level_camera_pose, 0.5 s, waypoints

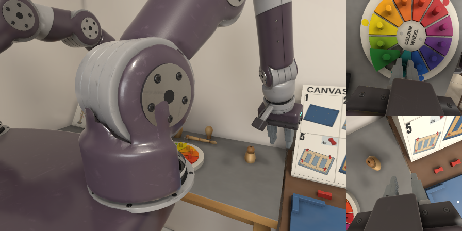R 302 249 555, 30 90 32, 73 -1 -68, 31. L -74 335 744, 31 94 -13, -41 1 -91, 12. Base. Camera 383, -1 29 96, 100 2 0
R575562389530590532573499432031 L481584436531594487459501409012 B500500500

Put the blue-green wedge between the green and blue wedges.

R575562389530590531573499432031 L482586436539591483459500409000
